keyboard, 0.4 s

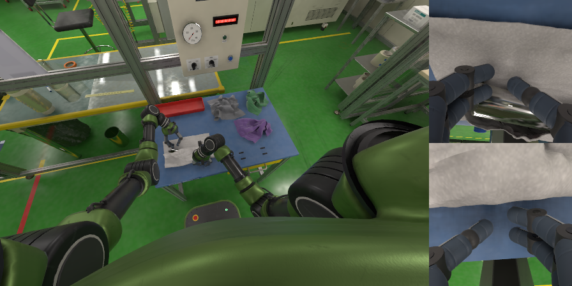R -67 807 291, 0 100 -1, 97 0 23, 14, tips 0 -16 146, 12 15 147, -12 15 147. L -242 806 414, 9 91 -41, 97 0 23, 13, tips 0 15 145, 12 -14 146, -12 -15 147. Base. Camera 1634, 0 88 47, 100 0 0

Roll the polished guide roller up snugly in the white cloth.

L> d2 f1 s9
